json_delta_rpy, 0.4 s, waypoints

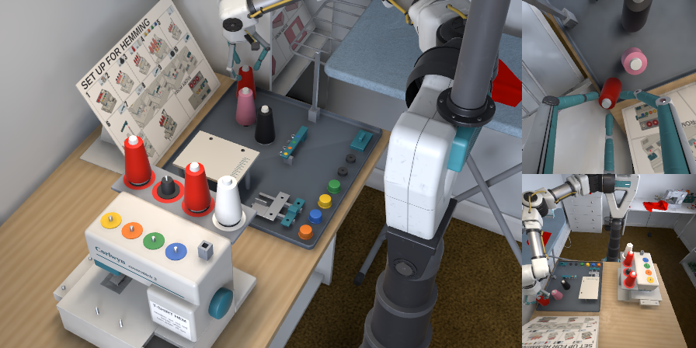R 645 -519 878, 4 -24 -97, 87 49 -8, 49, tips 0 -30 199, 27 15 199, -27 16 199. Base. Camera -170 965 2243, 32 -61 -72, -89 -46 0

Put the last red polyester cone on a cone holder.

{"arm": {"position": {"x": 0.7, "y": -7.2, "z": -25.3}, "rotation": {"roll": 0.0, "pitch": -0.1, "yaw": 0.0}, "grip": 0.19, "thumb": {"thumb_x": 0.0, "thumb_y": 8.9, "thumb_z": 0.0}, "index": {"index_x": -7.0, "index_y": -3.6, "index_z": 0.0}, "middle": {"middle_x": 7.1, "middle_y": -4.6, "middle_z": 0.0}}, "base": {"forward": 0.1, "left": -0.1, "turn_left": 0.0}}
